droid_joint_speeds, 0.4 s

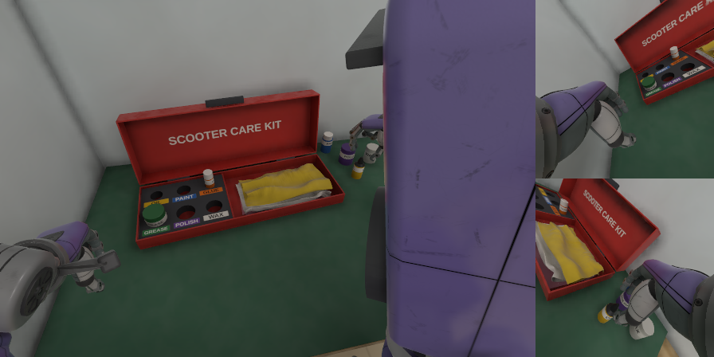R joints 133 97 -78 119 -93 63 -165, 478 -389 97, 12 1 -99, 98 16 12, 44, tips 15 18 124, 24 76 125, 6 77 125, -10 40 66. L joints 141 78 -77 121 82 -76 35, 509 285 142, 9 -2 -100, -98 17 -9, 43, tips 14 -17 124, 21 -76 125, 4 -76 125, -13 -77 122. Torso joints 243. Base. Camera 163 197 550, 58 -45 -68, -61 -79 0

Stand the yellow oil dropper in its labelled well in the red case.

[-0.08, 0.03, -0.07, 0.03, -0.05, -0.15, -0.02, 0.54, 0.000, 0.000, 0.000, 0.000, 0.000, 0.000, 0.000, 0.000, 0.000, 0.000, 0.000, 0.000, 0.00, 0.00, 0.00, 0.00, 0.00, 0.00, 0.00, 0.55, 0.000, 0.000, 0.000, 0.000, 0.000, 0.000, 0.000, 0.000, 0.000, 0.000, 0.000, 0.000, 0.000, 0.000, 0.000, 0.000]
